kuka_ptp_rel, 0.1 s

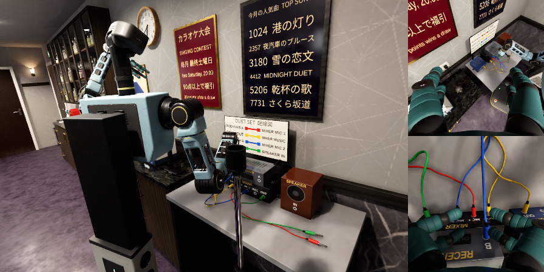R joints 0 11 0 111 13 -105 -64, 417 -265 127, 10 4 -99, 36 93 7, 39, tips 19 -28 112, 19 27 112, -19 27 112, -19 -27 112. L joints 102 58 -44 80 -63 103 -112, 469 268 696, 33 -68 -66, -90 -43 0, 112, tips 19 66 131, 19 -66 131, -19 -66 131, -19 66 131. Torso joints 849. Base. Camera -527 -589 651, 86 43 -28, 42 -90 -8

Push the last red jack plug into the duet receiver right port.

R: PTP_REL {A1 -6.34, A2 -2.23, A3 4.34, A4 4.14, A5 -0.31, A6 5.47, A7 1.25}
R: GRIP(39.0)
L: PTP_REL {A1 0.04, A2 -0.12, A3 -0.05, A4 -0.25, A5 -0.08, A6 0.05, A7 -0.12}
